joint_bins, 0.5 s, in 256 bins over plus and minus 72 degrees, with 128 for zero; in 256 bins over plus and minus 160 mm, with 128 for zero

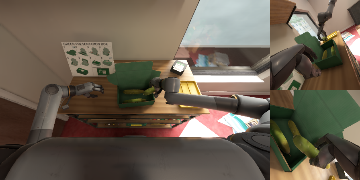R joints 36 70 -73 129 16 -53 60, 477 -143 929, 7 -11 -99, 89 46 1, 30, tips 17 24 123, 26 70 124, 6 71 124, -15 69 121. L joints -19 31 13 126 88 -74 -58, 416 242 966, 20 -38 -90, -41 81 -43, 37, tips 17 -20 123, 26 -73 124, 6 -73 125, -13 -41 67. Torso joints 749. Base. Head 0 58. Camera 119 0 1489, 53 0 -85, 0 -100 0

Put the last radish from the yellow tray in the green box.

135 79 122 110 117 78 157 40 128 128 128 128 128 128 128 128 128 128 128 128 128 128 128 128 128 128 128 97 128 128 128 128 128 128 128 128 128 128 128 128 128 128 128 128 128 128
